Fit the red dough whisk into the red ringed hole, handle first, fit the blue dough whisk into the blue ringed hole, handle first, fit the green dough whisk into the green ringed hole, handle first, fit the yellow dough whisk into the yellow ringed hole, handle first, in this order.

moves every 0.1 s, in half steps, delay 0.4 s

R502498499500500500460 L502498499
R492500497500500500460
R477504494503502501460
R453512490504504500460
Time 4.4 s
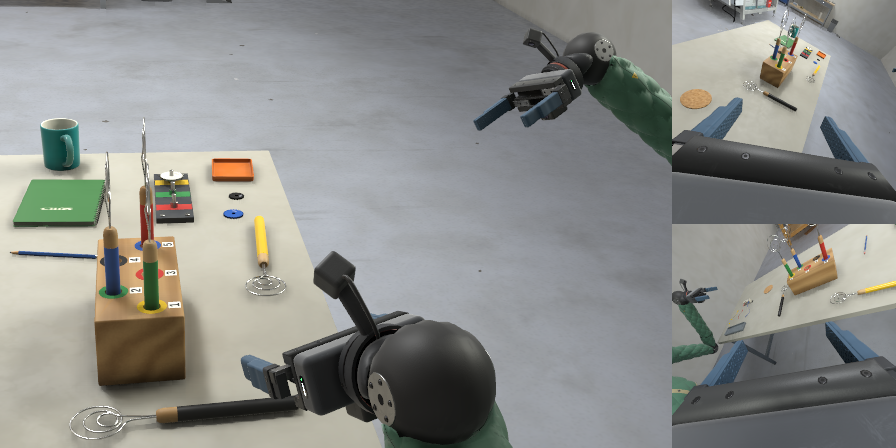C525 R573611597426538444456535582110e717659607 L500612429461540583587488547110e569689321

R428518485507504501465
R408524482509504500500 L501498497
R402526480509506500500
R402524480508508503500
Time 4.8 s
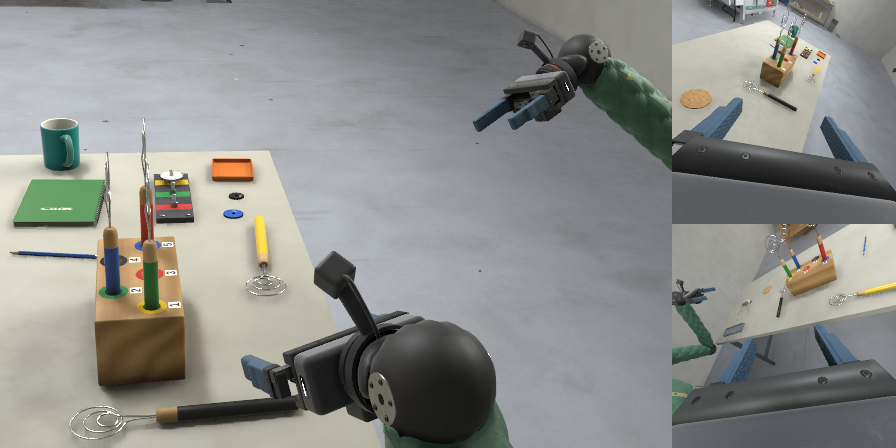C525 R567613596425539446457534584067e712660607 L500612429461540583587488548110e569689321

R401524481510508502500
R399526482510506502500e405512485
R402526482510506502500e408510482 L504496500
R401528481509508500500e411508480
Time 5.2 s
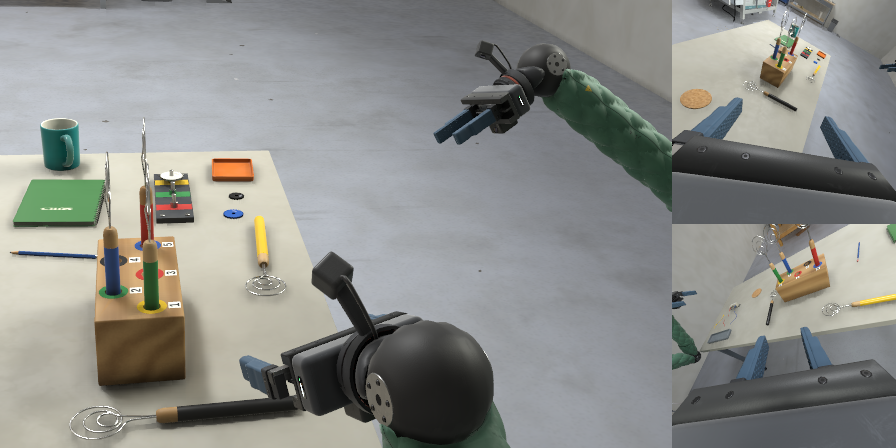C525 R543620592423542452460528587046e695662607 L499612429461540583587487548110e569689321

R402524482509508500500
R402526482510506502500
R402526482510506502500
R402526482508508503500
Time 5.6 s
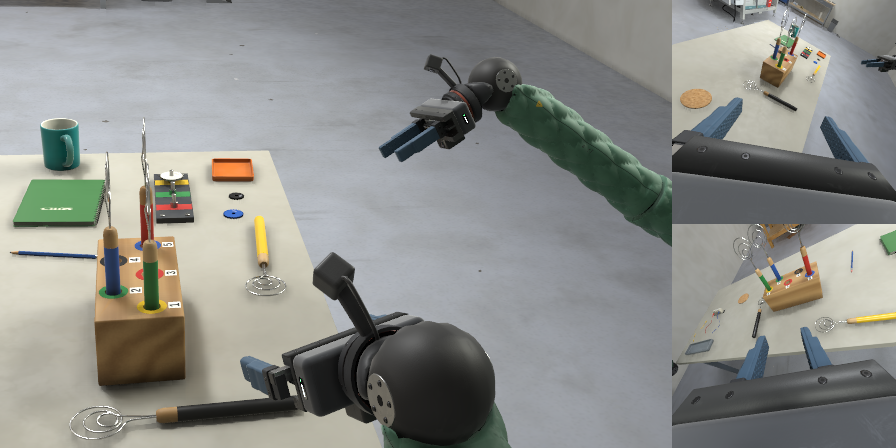C525 R524625588421544457463522590046e676663604 L500612429461540583587487548110e569689321

R400526483508508503500
R401526485510508502500
R402526482509508500500
R402524482509506500500
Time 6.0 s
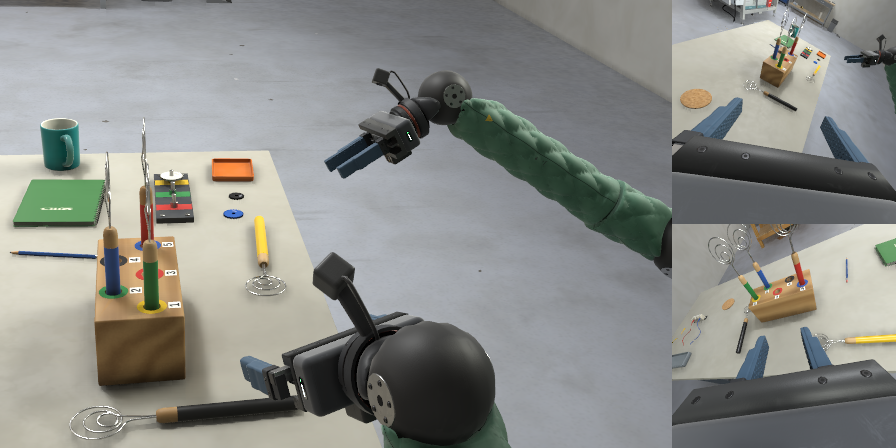C525 R499632584419546464468515593046e658663599 L500612429461540583587487548110e569689321

R404524483510506502500
R404524483510508502500
R404524483510508502500e412484450
R406520482508506503500e413480448
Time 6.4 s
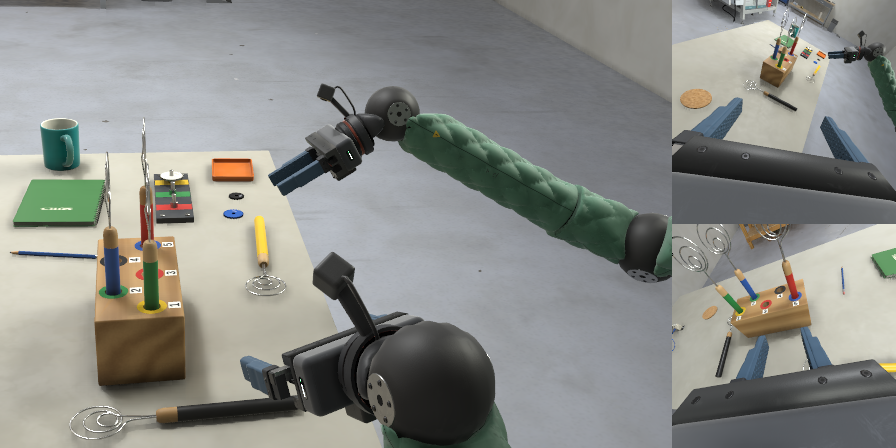C525 R479638581418549470471510595046e641660593 L500612429461540583587487548110e569689321

R414520485507506501500e419476451
R435512490507506501500
R458506492
R481500498
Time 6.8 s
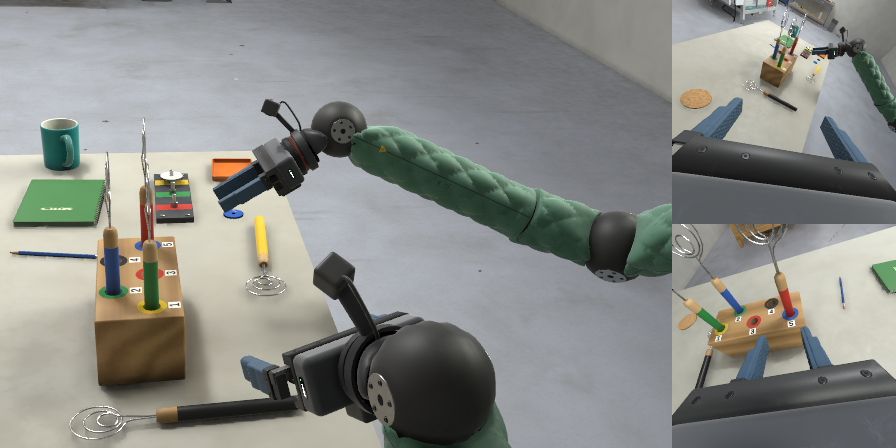C525 R455644577416549477475503597046e624656584 L500612429461540583587487548110e569688321

R496498502500502500500
R503498501 L503496501
hold
hold
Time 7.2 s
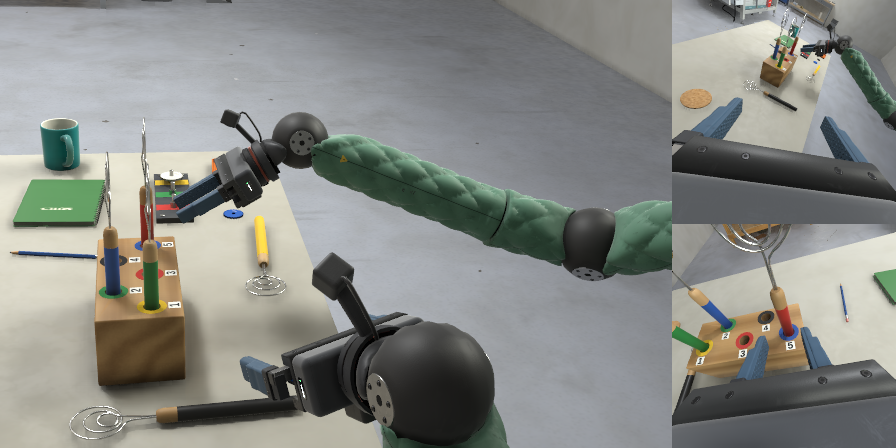C525 R447646575416550480477500597046e615653579 L500612429461540583587487548110e568688321

hold
hold
R507492501
L504496500
hold
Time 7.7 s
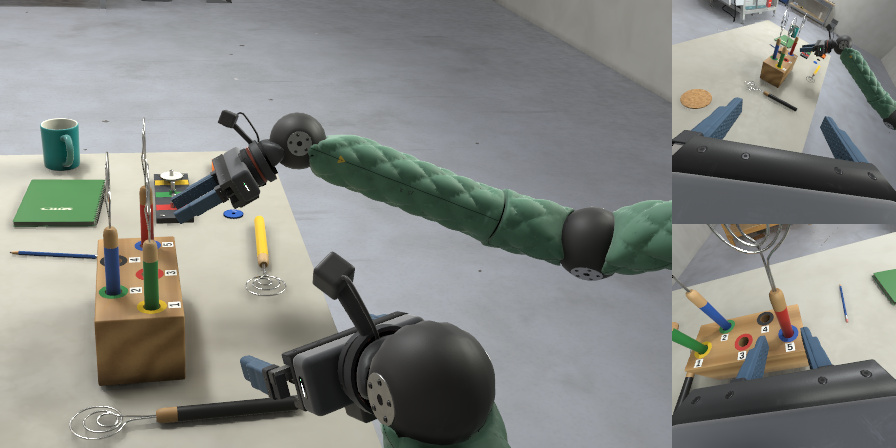C525 R447646575416550481478500597046e615653579 L499612429461540583587487548110e568688321

hold
R493498499
R479500495
R462502490
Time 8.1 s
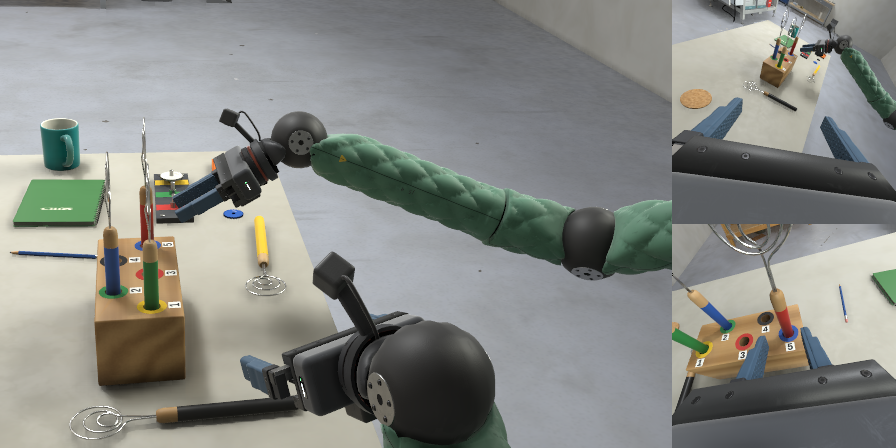C525 R447646575416550481478500597046e615653579 L500612429461540583587487547110e568688321

R450504489
R455504491
R467502492
R479500495
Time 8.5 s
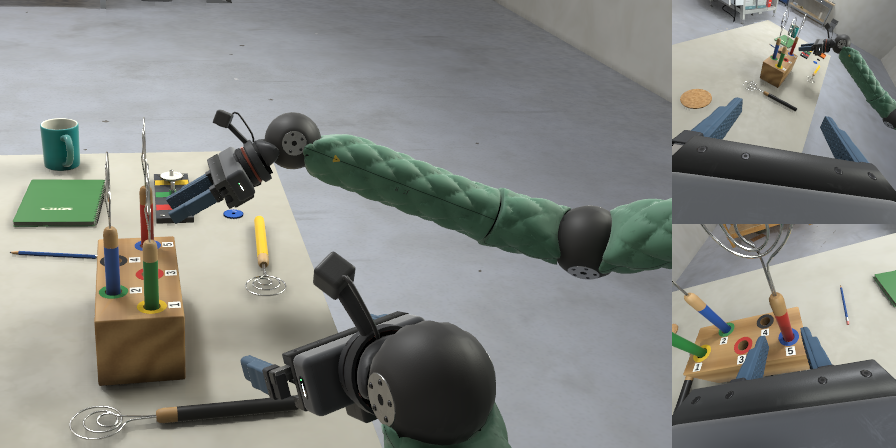C525 R442647574416550480478500597046e611651576 L500612429461540583587487548110e569689321

R487496496
L503496501
R501496497
R503496501501502502460
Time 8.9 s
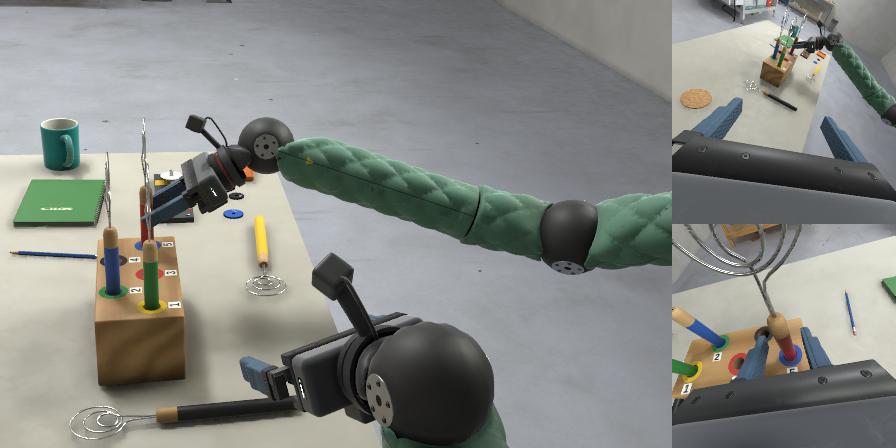C525 R433648573416550480478500597046e604646571 L500612429461540583587487548110e568688321

R503496501501500502460
R503496501500500500460
R504496498500500500465
R504496498
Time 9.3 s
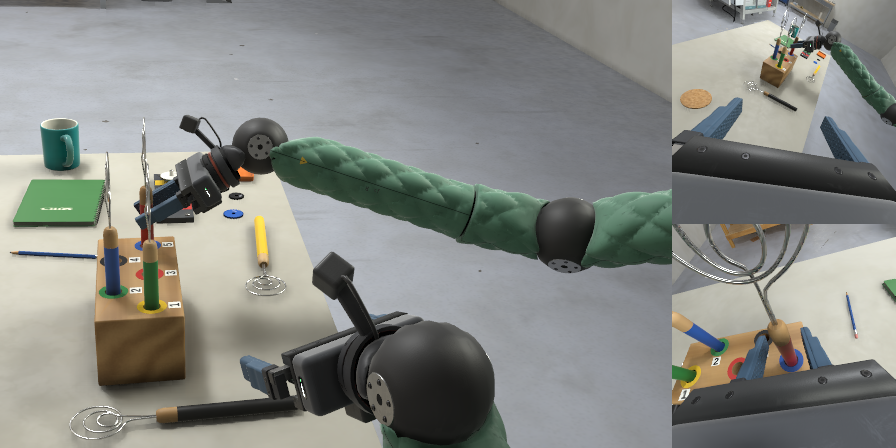C525 R432648572415550481478500598046e603646570 L499612429461540583587487548110e568688321

hold
hold
hold
hold
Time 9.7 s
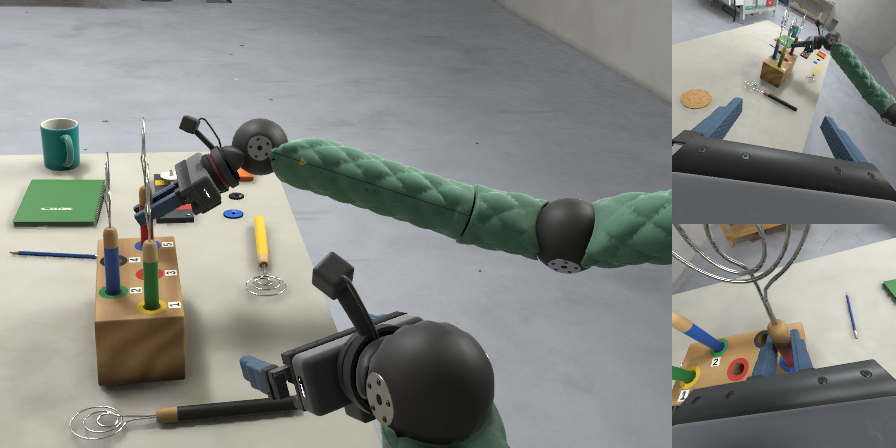C525 R432648572415550481478500598019e603646570 L499612429461540583587487547110e568688321

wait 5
R502482499
R502464499
R504438498
R504418500
R504408500e476458497
R504408500
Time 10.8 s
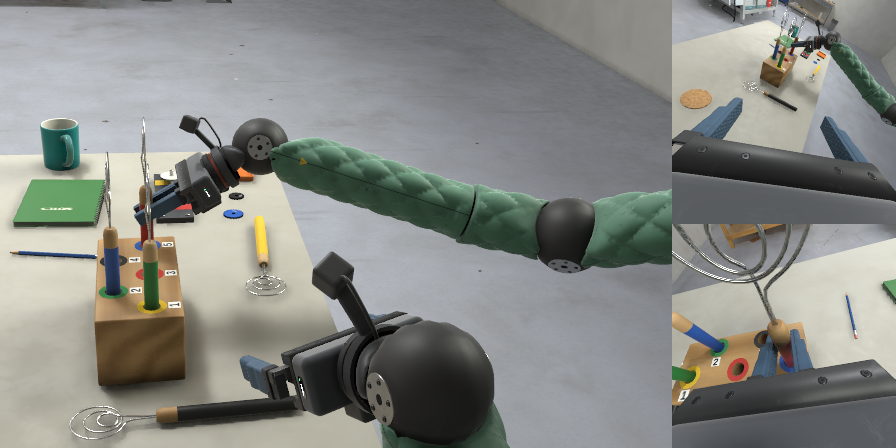C525 R432645572416550481478500598019e602644571 L499612429461540583587487547110e568688321

R504420496500502500500
R504432491500504500500
R508452476500506500500
R512462458500510500500
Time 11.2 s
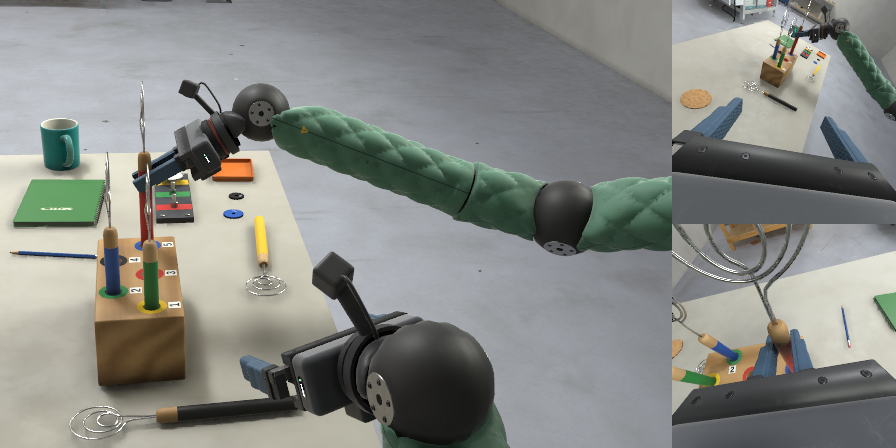C525 R432630572416550481478500597019e600637573 L500612429461540583587487548110e568688321

R518478437500514500500
R521490422500516500500
R519502427500516500500e493532472
R515510441500512500500
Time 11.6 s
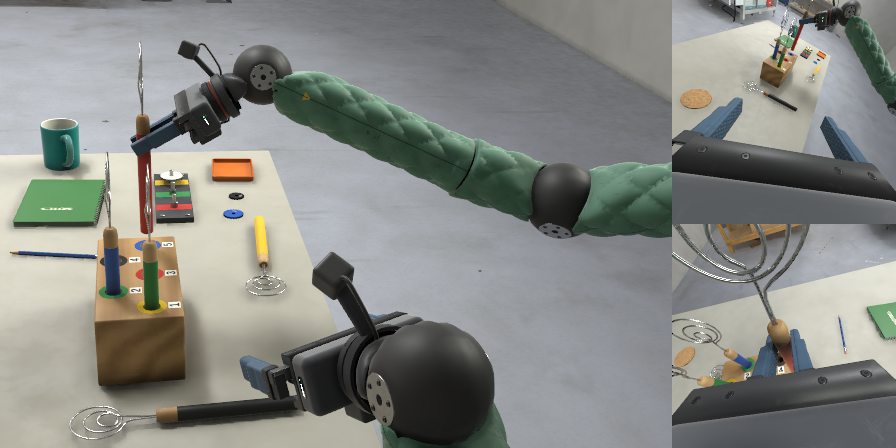C525 R433617567415550485483500599019e599633574 L499612429461540583587487547110e568688321

R511518461498508501500
R508520480
R506510495
hold
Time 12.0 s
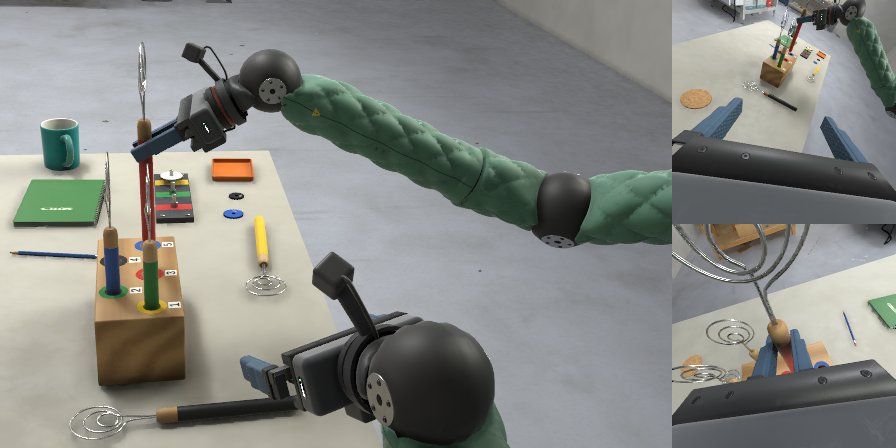C525 R436617553414550494493500600019e599639571 L500612429461540583587487547110e568688321

R504496500
hold
R503498501
R503508501
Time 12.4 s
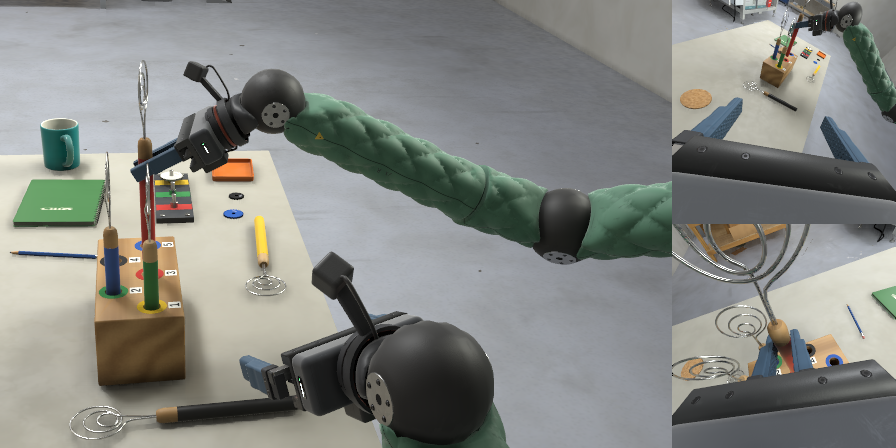C525 R437620549414550496495500600019e600642570 L499612429461540583587487548110e568688321

R503520501
R503524501501500502500
R504522500
R504528500
R504536500
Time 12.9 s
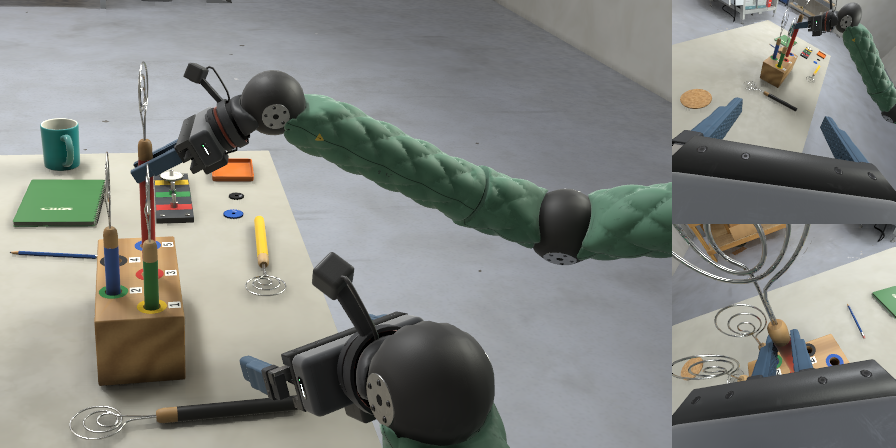C525 R437623549414550496495500600019e600643570 L499612429461540583587487547110e568688321

R504546500
R504550500
R503554501
R503552501
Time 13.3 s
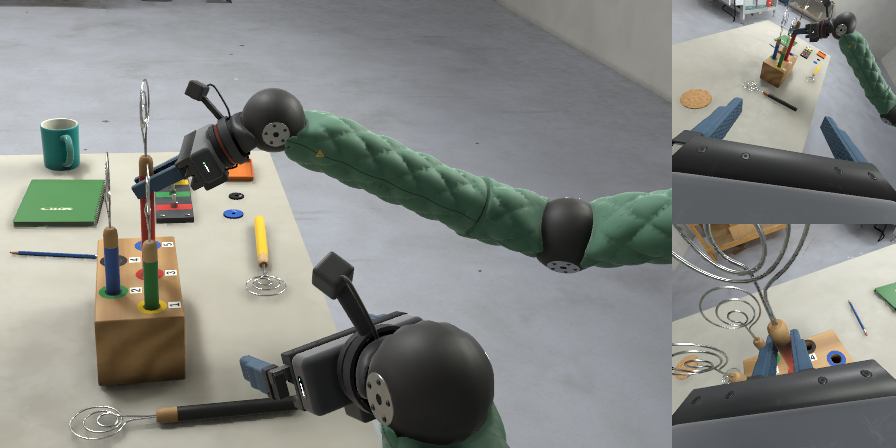C525 R437629549413550496495500600019e602647569 L499612429461540583587487547110e568688321

R504544500
R504534500
R502522499
R502508499
